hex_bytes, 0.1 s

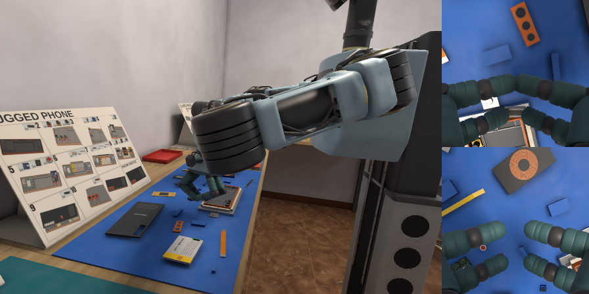R -19 271 902, 17 97 19, 76 0 -65, 14, tips 19 -15 109, 19 15 109, -19 15 109, -19 -15 109. L -43 286 603, -12 97 -22, -89 -1 45, 0, tips 19 5 108, 19 -6 108, -19 -14 108, -19 14 109. Base. Camera 326, 1 21 98, 100 -6 0

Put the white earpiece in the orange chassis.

800800800800800800DF58008008008008008008008008008008008007B77DB80581D80079AFFF800800800800800800800800800800800800800800800
